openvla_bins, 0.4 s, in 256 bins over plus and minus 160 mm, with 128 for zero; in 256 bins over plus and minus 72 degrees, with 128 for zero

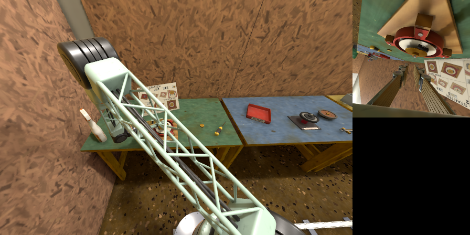R -118 31 952, 70 -21 68, -70 -40 59, 21. Camera 794, 0 -73 -69

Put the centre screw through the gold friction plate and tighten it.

130 127 129 84 126 135 31
